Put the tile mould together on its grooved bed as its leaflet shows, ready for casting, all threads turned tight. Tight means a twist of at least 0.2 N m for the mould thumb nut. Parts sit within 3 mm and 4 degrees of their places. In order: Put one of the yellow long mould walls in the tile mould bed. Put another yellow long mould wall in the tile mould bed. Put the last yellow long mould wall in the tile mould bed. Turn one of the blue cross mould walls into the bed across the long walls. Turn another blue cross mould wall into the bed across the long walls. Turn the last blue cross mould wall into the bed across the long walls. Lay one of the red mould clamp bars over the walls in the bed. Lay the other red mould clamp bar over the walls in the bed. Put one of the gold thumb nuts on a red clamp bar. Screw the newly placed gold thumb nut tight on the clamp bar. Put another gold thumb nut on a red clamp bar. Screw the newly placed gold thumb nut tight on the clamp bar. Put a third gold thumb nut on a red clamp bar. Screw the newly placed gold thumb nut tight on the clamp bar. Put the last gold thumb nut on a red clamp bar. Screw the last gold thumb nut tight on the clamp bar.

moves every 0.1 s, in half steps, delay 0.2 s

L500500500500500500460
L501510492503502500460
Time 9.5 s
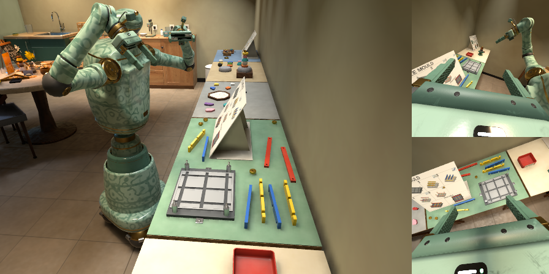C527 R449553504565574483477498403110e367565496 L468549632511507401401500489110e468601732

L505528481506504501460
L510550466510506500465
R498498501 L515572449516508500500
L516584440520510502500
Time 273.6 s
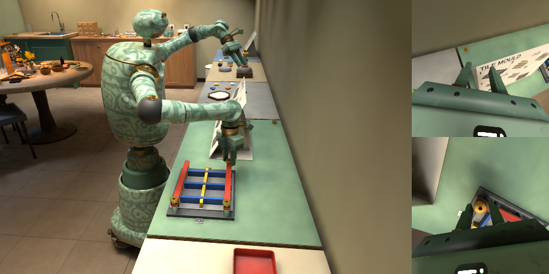C527 R520647490499600499558500419035e455579462 L546580621551577462440500420041e481550703

R500500500500554500500
R500498500500578500500
R499498498500598500500
R500498500500606500500
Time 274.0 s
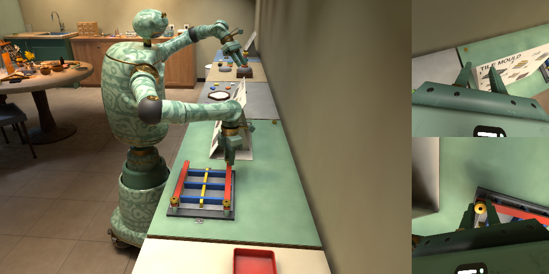C527 R520648490499600499534500406025e455579462 L546580621551577462440500420041e481550703

R498498501500608500500
R498498501500608500504
R498498501500608500500
R498498501500608500500
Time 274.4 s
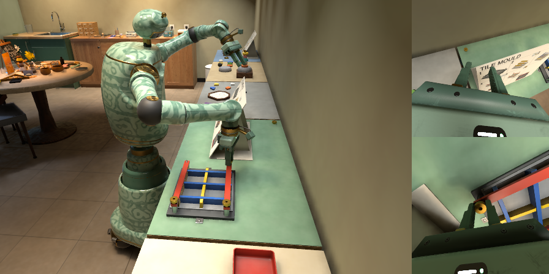C527 R520648489499600499456499410025e455579462 L546580621551577462440500420041e481550703

R498498501500608500500
R499498503500606500500
R499498503500606500500
R501498502500608500500
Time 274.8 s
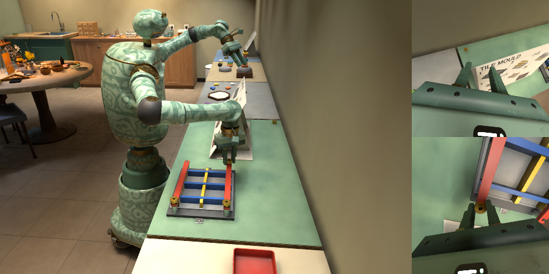C527 R520648489499600499404499472025e455579462 L546580621551577462440500420041e481550703

R501498502500608500500
R501498502500608500500
R501498502500604500500
R501498502502586499500
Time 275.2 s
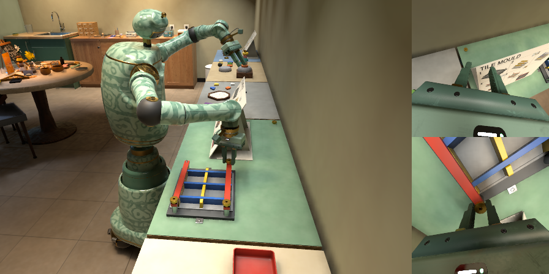C527 R520648489499600499414500551025e455580462 L546580621551577462440500420041e481550703

R503498501502560499510
R503498501500518500500
R501500502500476500500
R500500500500440500500
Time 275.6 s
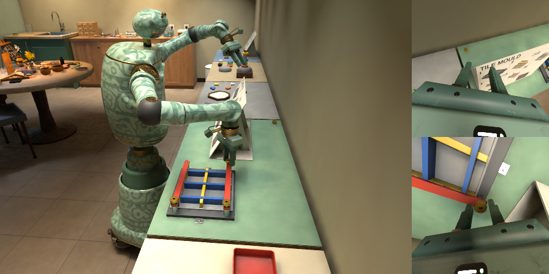C527 R520647490499600500454500589035e455580462 L546580621551577462440500420041e481550703

R497500499500414500500
R500498500500404500500
R500498500499404498500
R500498500501402497500
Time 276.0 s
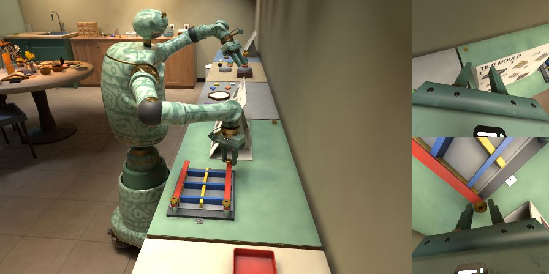C527 R520648490499600500417499556035e455580462 L546580621551577462440500420041e481550703

R497500499500402500500
R498500501500404500500e504494499
R500500500500404500500
R500498500500404500500
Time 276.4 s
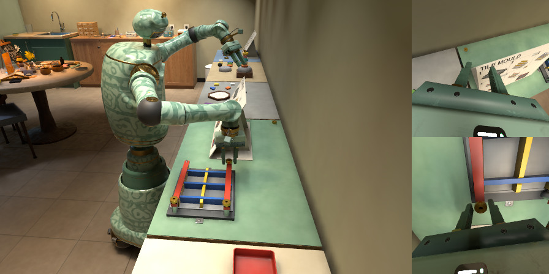C527 R520648490499600500401499485035e455580462 L546580621551577462440500420041e481550703

R497500499500402500500
R498498501500402500500
R498498501500404500500
R500498500500404500500
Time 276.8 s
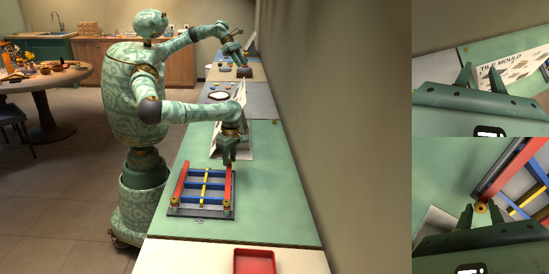C527 R520648489499600500438499422035e455579462 L546580621551577462440500420041e481550703

R499500498500402500500
R500500500502404499500
R500498500502406499500
R498498501499422498500
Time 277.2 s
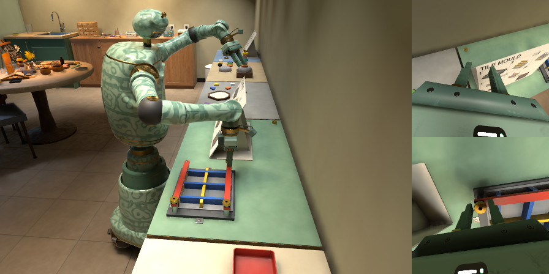C527 R520648490499600499507500400035e455579462 L546580621551577462440500420041e481550703

R498498501499446498484
R500498500500494500500
R499500498500540500500
R500500500500576500500
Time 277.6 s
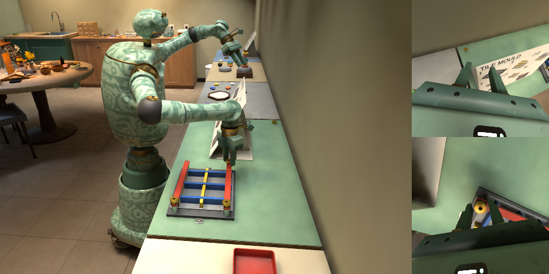C527 R520647490500600499553500415025e455579462 L546580621551577462440500420041e481550703

R500500500500598500500
R500500500500606500493
R500500500500608500500
R498500501500608500500
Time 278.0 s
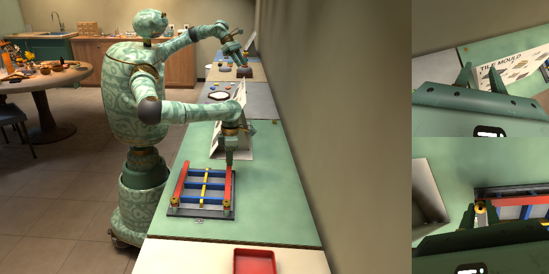C527 R520648490500600499495499400025e455579462 L546580621551577462440500420041e481550703

R498500501500608500500
R498500501500608500500
R498500501500608500500
R499500503500608500500
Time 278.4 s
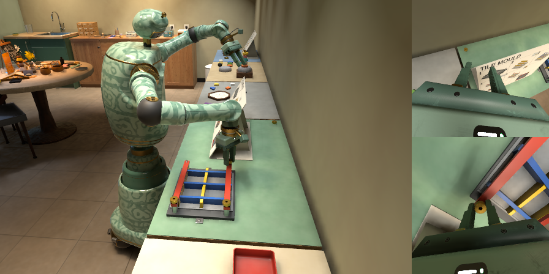C527 R520648489499600499423499436025e455580462 L546580621551577462440500420041e481550703

R501500502502606499500
R501500502502606499500e502494499
R501500502500608500500
R501500502500608500500
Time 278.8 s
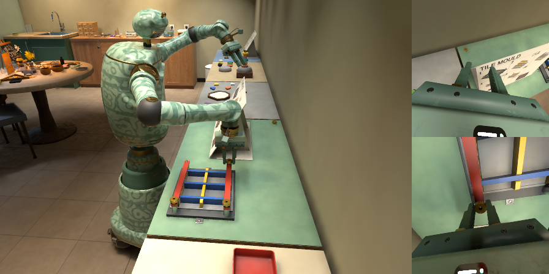C527 R520648489499600499401499512025e455580462 L546580621551577462440500420041e481550703

R501500502500604500500
R501498502502586499500
R503500501502562499510
R503500501500518500500
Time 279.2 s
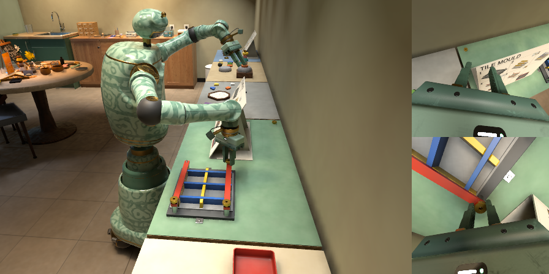C527 R520648489499600499439500579025e455579462 L546580621551577462440500420041e481550703

R503500501500476500500
R500500500500440500500
R498498501500414500500
R498498501500404500500
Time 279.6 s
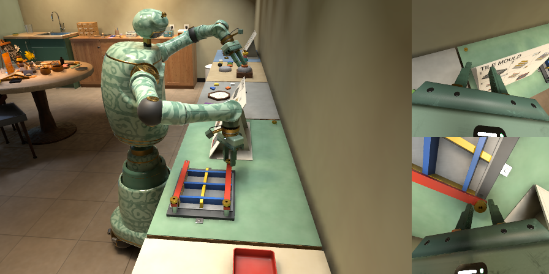C527 R521648490499600499441500581035e455580462 L546580621551577462440500420041e481550703

R500498500500402500500
R500500500500402500500
R500500500502404499500
R499498498502404499500
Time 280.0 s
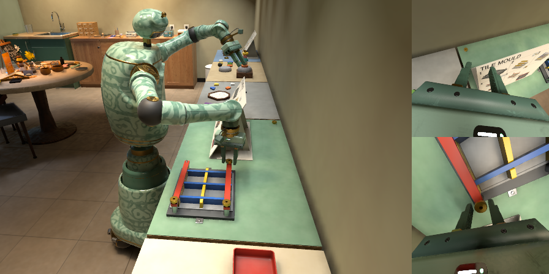C527 R521648490499600499402499522035e455580462 L546580621551577462440500420041e481550703

R497498499499402498500
R498500501499402498500
R500500500500404500500
R500498500500404500500
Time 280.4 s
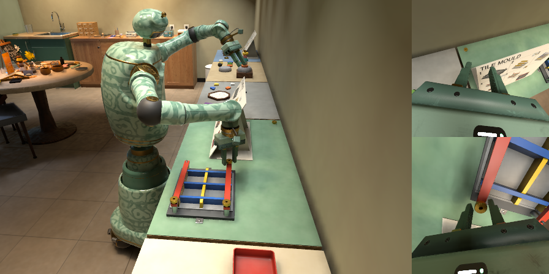C527 R520648490500600500414499450035e455579462 L546580621551577462440500420041e481550703

R498498501500402500500
R497498499500404500500
R500500500500404500500
R500500500500404500500
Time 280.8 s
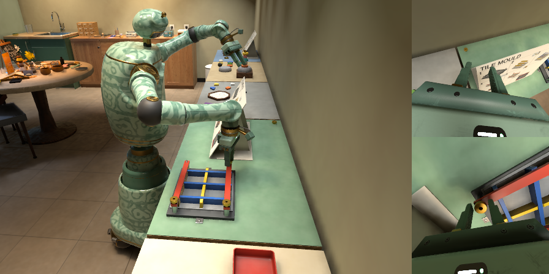C527 R520648490499600500470499404035e455580462 L546580621551577462440500420041e481550703

R500500500500406500500
R500498500500422500500
R498498501502442499500
R498498501502468499500
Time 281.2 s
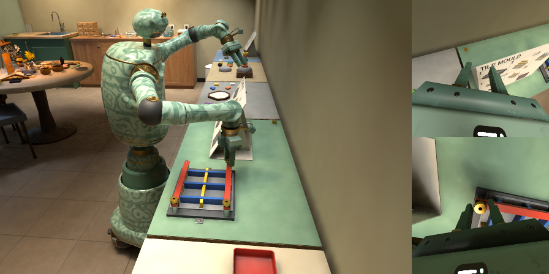C527 R521648490499600499540500408035e455580462 L546580621551577462440500420041e481550703

R499500498500490500500
hold
hold
R498498501500526500484
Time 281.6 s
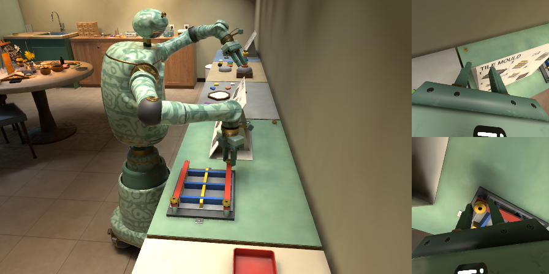C527 R521648489499600500558500418035e455580462 L546580621551577462440500420041e481550703

R498498501500554500500
R500498500499580498500
R500498500500598500500
R500498500500606500493
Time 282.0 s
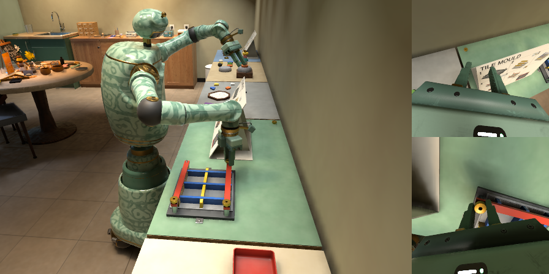C527 R520648490499600500533500406025e455580462 L546580621551577462440500420041e481550703

R500498500500608500500
R500498500500608500500
R500498500498606501500
R500498500498606501500
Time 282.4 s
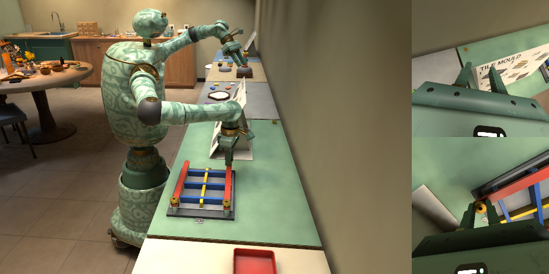C527 R520648489499600500455500411025e455580462 L546580621551577462440500420041e481550703

R500498500500608500500
R501498502500608500500
R501498502500606500500
R501498502500608500500
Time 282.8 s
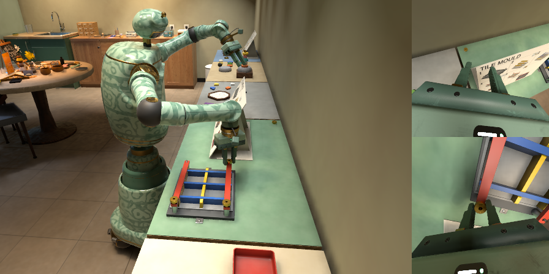C527 R520648489499600499404499472025e455580462 L546580621551577462440500420041e481550703

R501498502500608500500
R501498502500606500500
R501498502500602500500
R501498502500586500500
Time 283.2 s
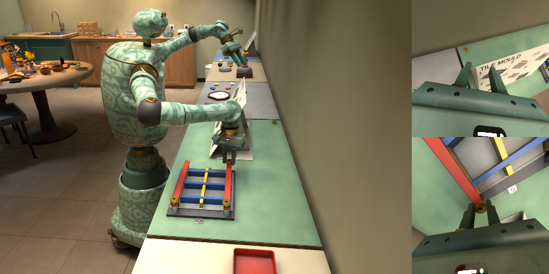C527 R520648489499600499414500551025e455581462 L546580621551577462440500420041e481550703

R503498501500562500510
R503498501502520499500
R501500502502476499500
R498500501500438500500
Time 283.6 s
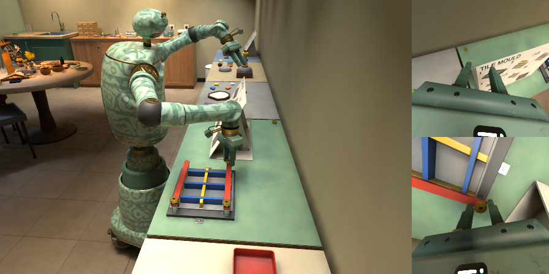C527 R520648489499600499454500589035e455581462 L546580621551577462440500420041e481550703

R498500501500414500500
R500498500500404500500
R500498500500402500500
R498500501500402500500
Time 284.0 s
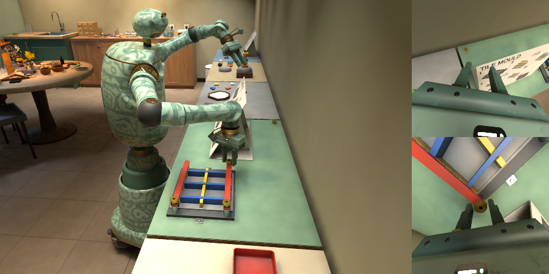C527 R521648490499600500417499556035e455581462 L546580621551577462440500420041e481550703

R498500501500402500500
R498500501499404498500
R499500498499404498500
R499498498500402500500
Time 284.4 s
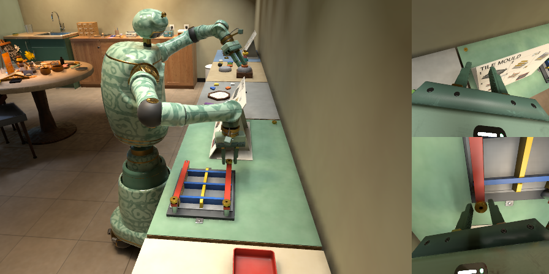C527 R521648490499600500401499485035e455581463 L546580621551577462440500420041e481550703

R500498500500402500500
R498500501500404500500
R498498501500404500500
R500498500500404500500
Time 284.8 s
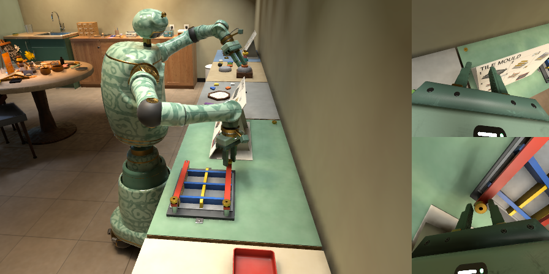C527 R521648490499600499438499422035e455581462 L546580621551577462440500420041e481550703

R500498500500404500500e502492499
R500498500502404499500
R500498500502406499500
R497500499500420500500
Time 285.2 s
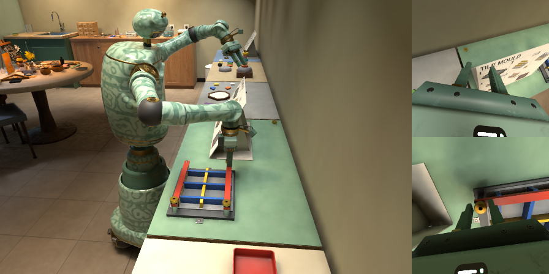C527 R521648490499600499506499400035e455580463 L546580621551577462440500420041e481550703

R497500499500446500483
R499500498500494500500
R500500500500540500500
R500500500500576500500
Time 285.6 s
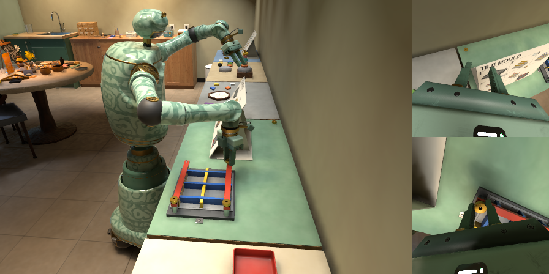C527 R520648490499600500553500415025e455580462 L546580621551577462440500420041e481550703

R500500500500600500500
R500500500500606500500
R500500500500606500500
R498500501500608500500
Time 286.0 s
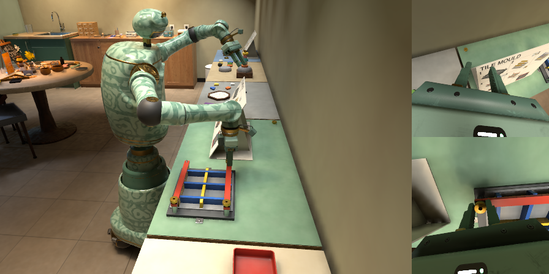C527 R520648490499600500494500400025e455580462 L546580621551577462440500420041e481550703

R498500501500608500500
R498500501500606500500
R498498501501606502500
R499498503501608502500
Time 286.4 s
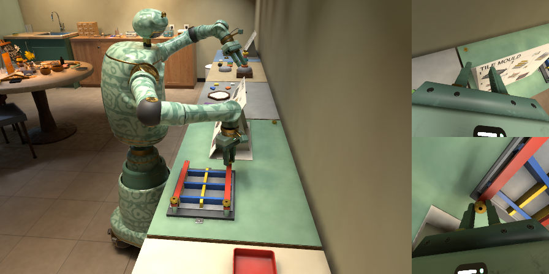C527 R520648489500600500423500436025e455580462 L546580621551577462440500420041e481550703

R501498502500608500500
R501498502500606500500
R501498502500606500500
R501498502500608500500
